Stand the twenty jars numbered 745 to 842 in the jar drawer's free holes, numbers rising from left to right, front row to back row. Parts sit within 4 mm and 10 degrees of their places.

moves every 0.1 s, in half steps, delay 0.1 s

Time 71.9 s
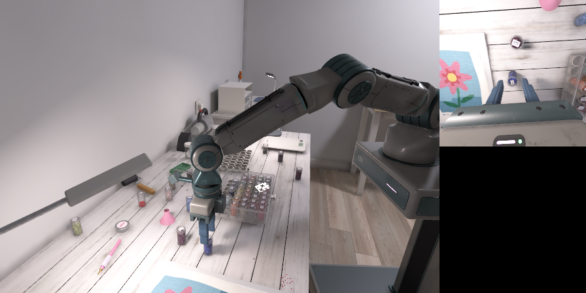C522 R493617386500600499527501596040e572520403

R500506500
R500502500
R500500500500500500483
hold
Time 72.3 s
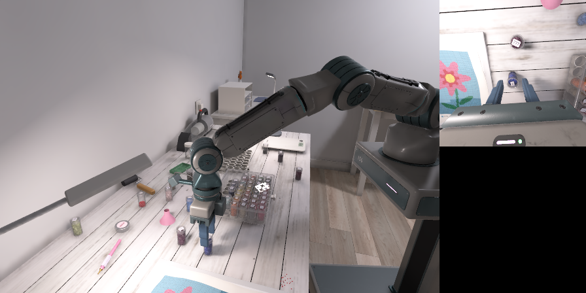C522 R493618386500600499527501596040e571522403

hold
R501500502
R501496502
R501478502500500500496
R502456504
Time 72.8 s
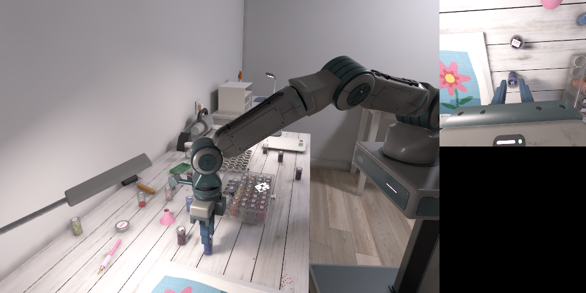C522 R493618386500600499527501596026e571521403

R506430517
R512418539
R518426567
R526448587
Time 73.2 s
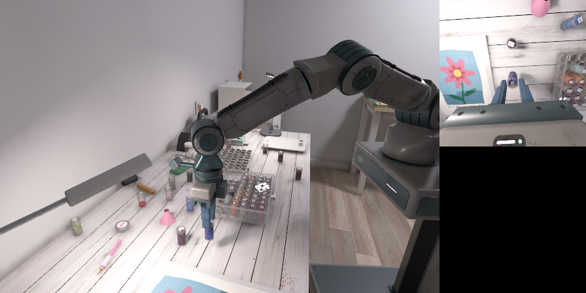C522 R494605390499600499527501596026e574511404

R530472601e515440533
R531488605
R532498606
R530500607
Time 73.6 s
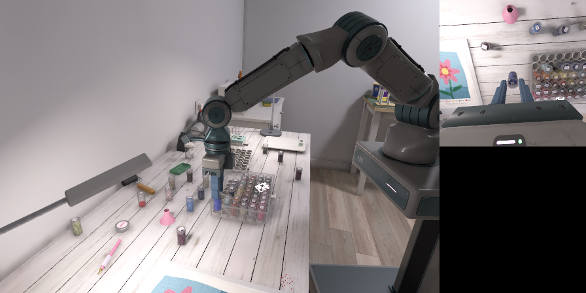C522 R499598407499600499527501596026e578498412

R530500607
R530498607
R532500606
R532500606
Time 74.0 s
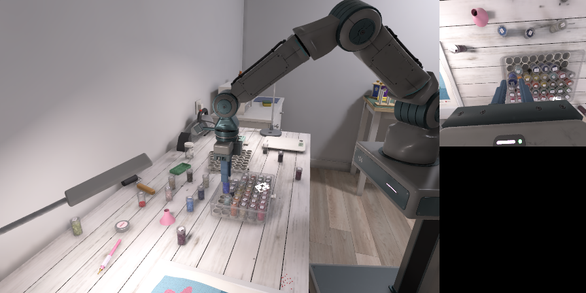C522 R506598433499600499527501596026e579490422

R530502607
R530502605e500488547
R527508596
R525512581
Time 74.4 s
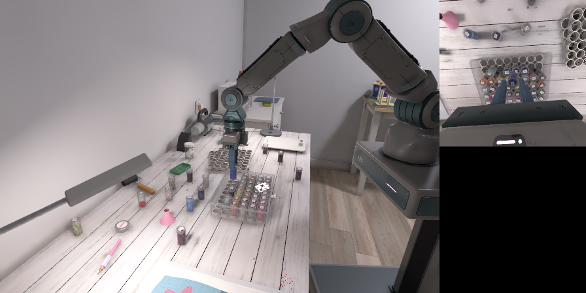C522 R512598452499600499527501596026e579486433

R518514558
R509516533
R504514514
R500510504
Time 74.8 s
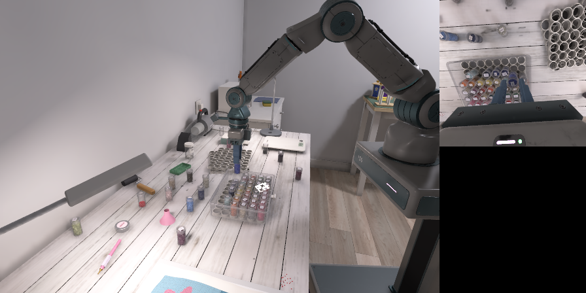C522 R516601468499600500527501596026e578486440

hold
R500500500
hold
hold
hold
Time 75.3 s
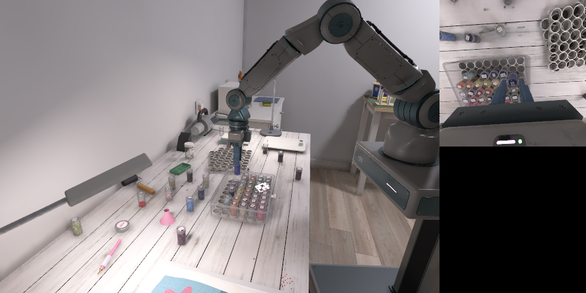C522 R516603469499600500527500596026e577487441

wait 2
R500516500
R500534500
R500548500
R500550500
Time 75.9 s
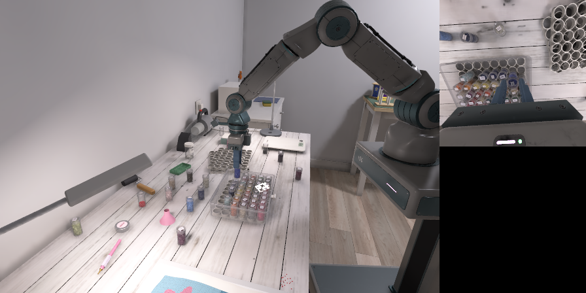C522 R516606469500600500527500596026e576489441

R500544500
R499532498
R500520500
R500512500
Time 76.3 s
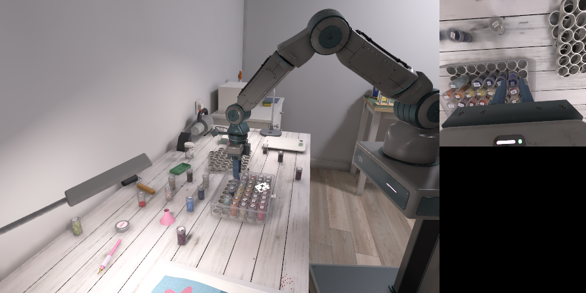C522 R516616468500600500527500596026e572494442

hold
hold
hold
R503500501500500500510
R503500501500500500505
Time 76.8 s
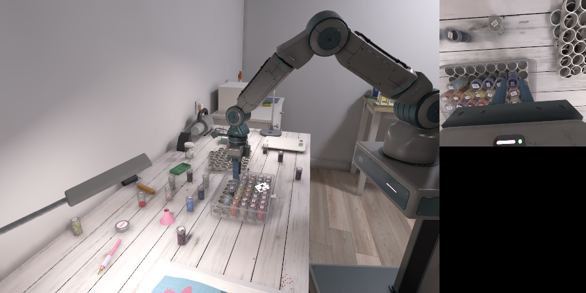C522 R516617468499600500527500596026e572495442

R500500500
hold
R502488504
R508468507
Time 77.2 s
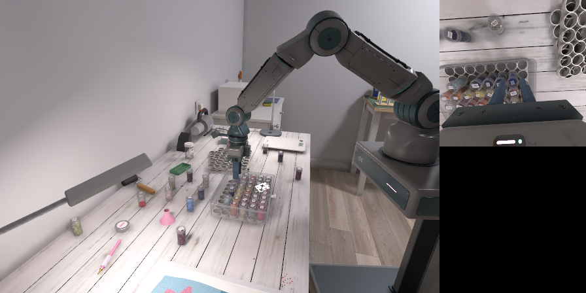C522 R516617469499600500527500596031e572495442

R523458525
R545462549
R564474571500500500509
R573486581
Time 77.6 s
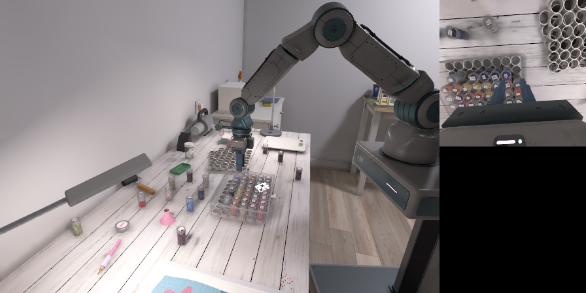C522 R520611472499600500527500596031e576488445

R573496581
R573500581e521482550
R573500581e521484550
R573500581e523486553
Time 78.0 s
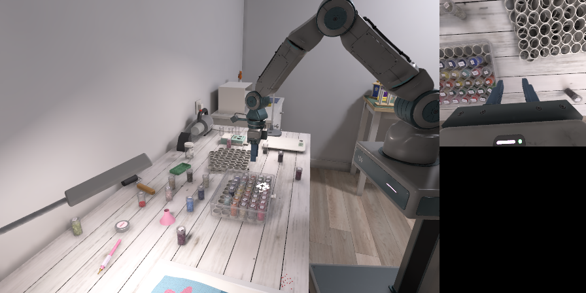C522 R534608489499600500527500596040e582482456

R574498582e525488557
R574500582
R573500581
R572502579
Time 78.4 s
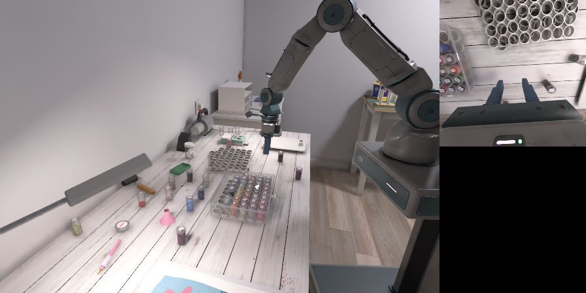C522 R550608506499600500527500596040e587479468

R569506576
R561514569
R546518551
R528520531
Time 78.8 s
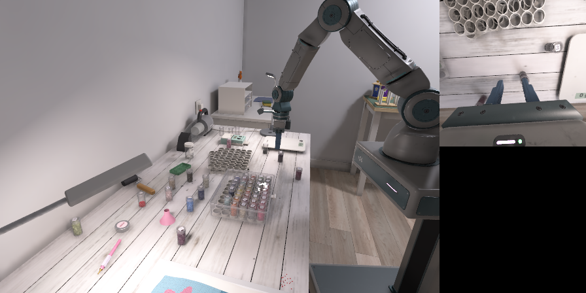C522 R566609524499600500527500596040e593479480

R513516514
R504512505
R501506502
hold
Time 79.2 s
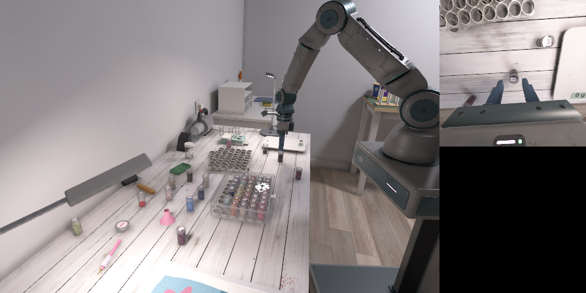C522 R570613529499600500527500596040e593481485

hold
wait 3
R501510502
R504520503
R504524503
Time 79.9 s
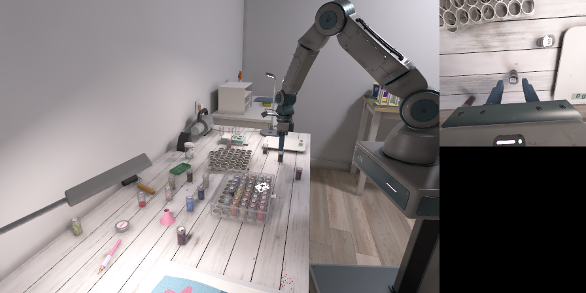C522 R570614529499600500527500596040e593482485

R501520502
R500514500
hold
R502502499
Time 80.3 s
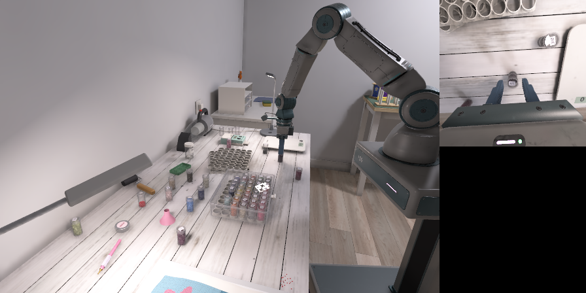C522 R570618529499600500527500596040e592485488

R500502500500500500483
hold
R500500500
hold
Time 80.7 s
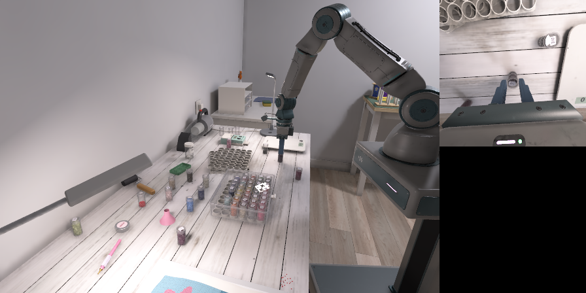C522 R570618529499600500527500596026e592485488

R500496500
R500478500500500500496
R498454496
R491426485
R477414469
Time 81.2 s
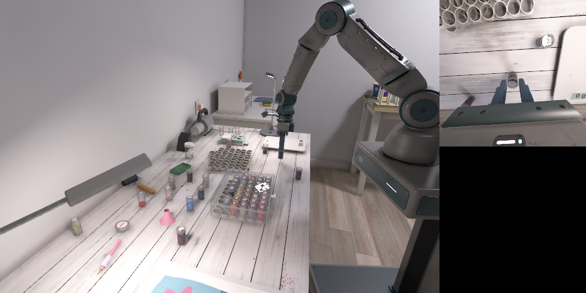C522 R570612529499600500527500596026e593482486

R459424446
R445446426
R438470414e487486429
R434488412
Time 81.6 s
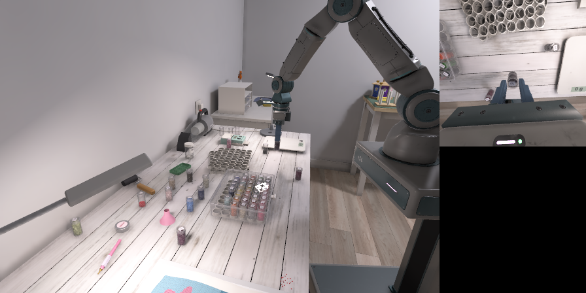C522 R563599519499600500527500596026e596473472

R433498408
R433500408
R433500408
R433500410
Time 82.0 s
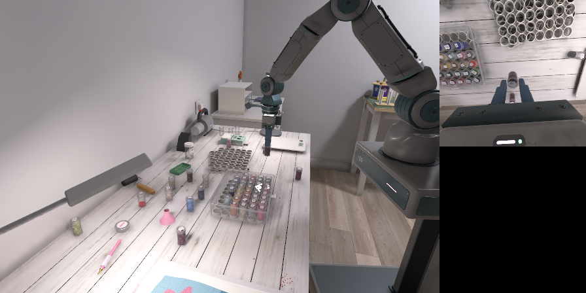C522 R547597497500600500527500596026e592473459

R433500410
R433500410
R433500408
R433500408
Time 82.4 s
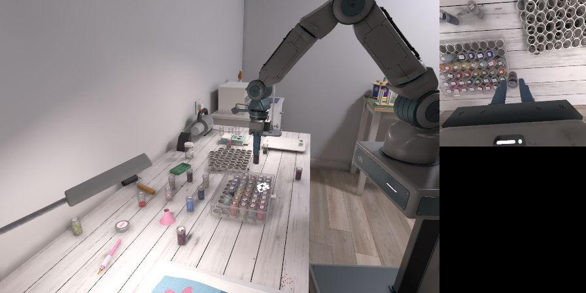C522 R533597478500600500527500596026e588475448

R433500410
R433500410e477530447
R433500410e477534447
R433500408
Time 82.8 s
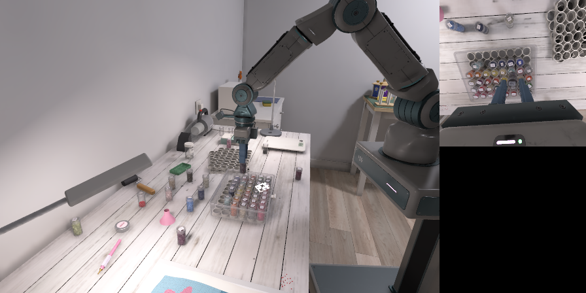C522 R519597458500600500527500596026e583481437

R433502408
R433506410
R439512416
R446518428
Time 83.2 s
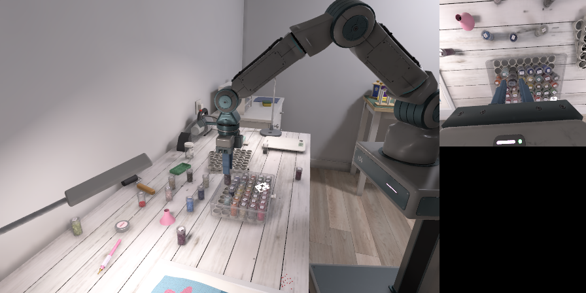C522 R507597441500600500527500596026e578489427

R464520451
R478520473
R490514489
R496508497
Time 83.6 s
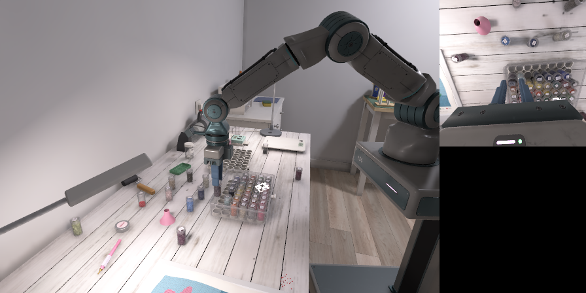C522 R498602430500600500527500596026e574497422

R500504500
hold
hold
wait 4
R500516500
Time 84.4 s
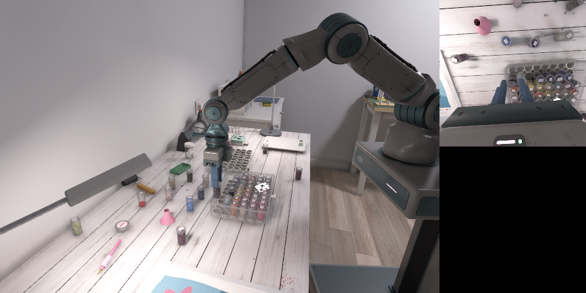C522 R498603429499600500527501596026e573498422

R501534497502500499500
R501548497
R499548498
R501540502
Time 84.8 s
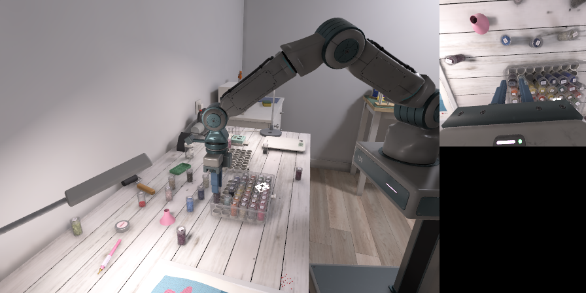C522 R498609429500600500527500596026e572502422

R501530502
R500518500
R500512500
hold
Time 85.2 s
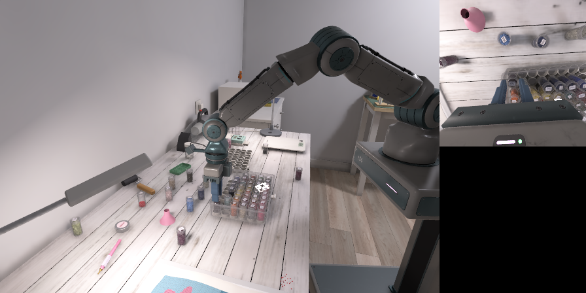C522 R498615429500600500527500596026e570505422

hold
R500500500
hold
R500500500500500500510
R500500500500500500505
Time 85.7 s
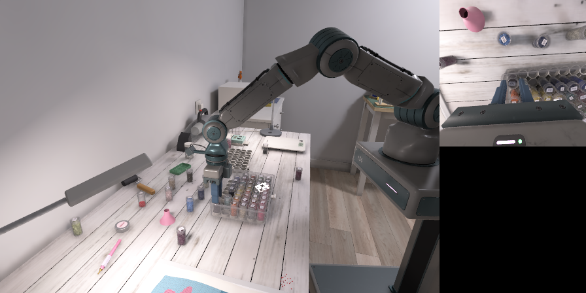C522 R498616429500600500527500596026e569506422

hold
hold
R503496501
R507476506
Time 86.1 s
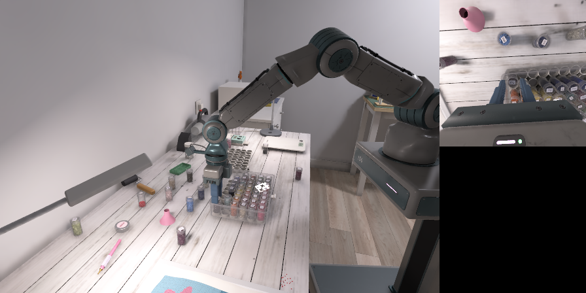C522 R498616429500600500527500596031e569506422

R518458514
R546454532e529440506
R575466551500500500509e538428515
R591480563e541428525
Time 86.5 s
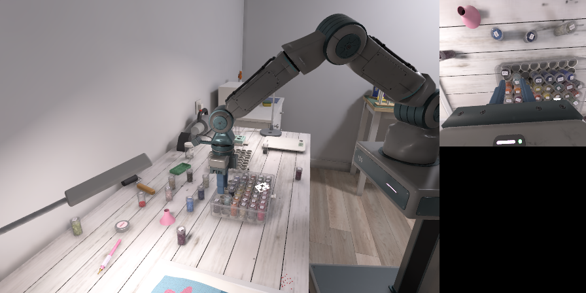C522 R505609434500600500527500596031e573498423

R596492568e538438533
R596496568e533446538
R595498566e532452540
R595500566e531456543
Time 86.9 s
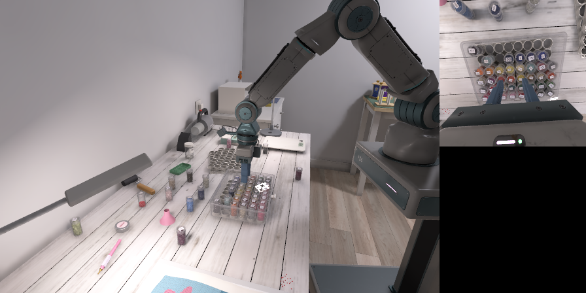C522 R522607446499600500527500596040e581485429

R596500568e530460545
R596500568e529464548
R595500566e531466552
R595500566499500498500e530470554
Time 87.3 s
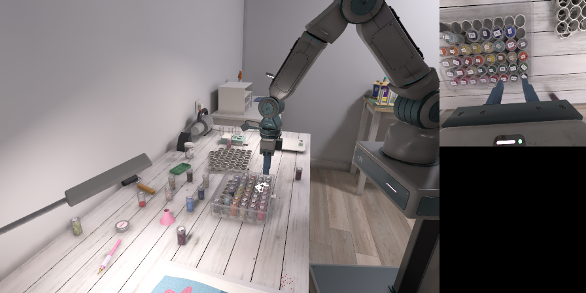C522 R545607462499600500527500596040e588476439

R595500566e532472558
R595502566e531476561
R592504565e532482563
R588510560e526488565
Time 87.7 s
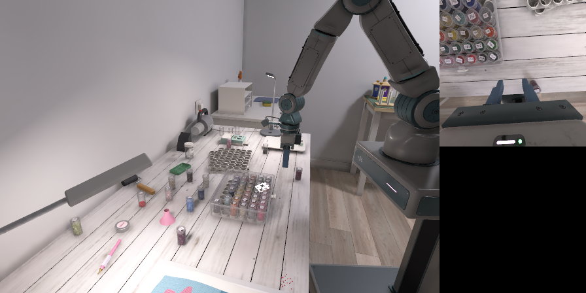C522 R565607476500600500527500596040e594470452

R578518554500500500500e520498566
R553522537
R530522521
R512516507
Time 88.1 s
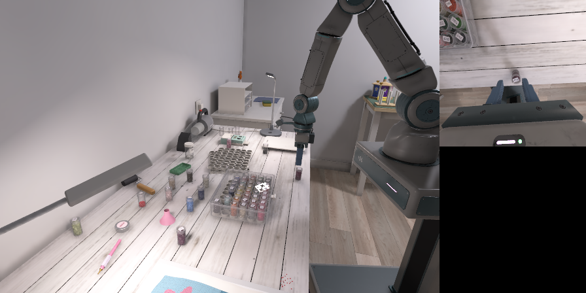C522 R578611486499600500527500596040e599469465

R505510502
R501504502
R500502500
hold
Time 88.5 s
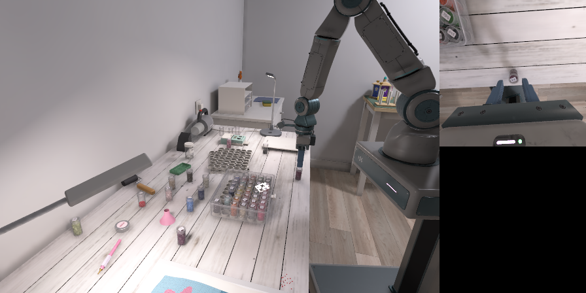C522 R579613487500600500527500596040e598470468

hold
hold
R501510502
R502520504
R502524504
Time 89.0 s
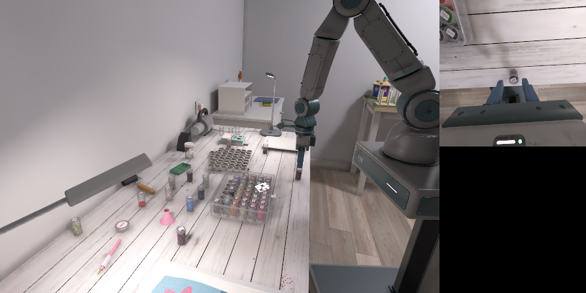C522 R580614487500600500527500596040e597471469

R503520501
R502514499
hold
R498502501
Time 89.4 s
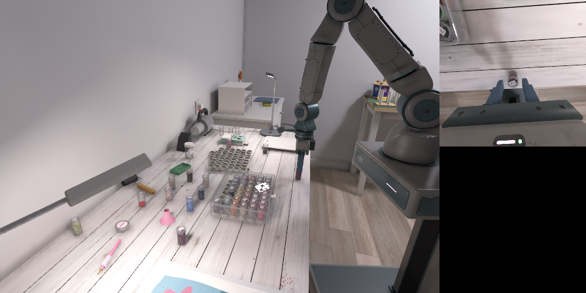C522 R580618487500600500527500596040e595474472

R500500500500500500483
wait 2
R500500500
R500496500500500500496
R500480500
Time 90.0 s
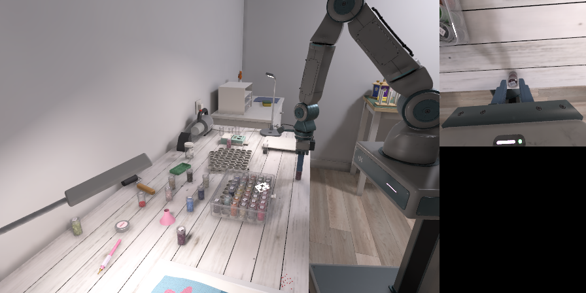C522 R580618487500600500527500596026e595474473

R496458497
R484432490
R468418480
R446428466
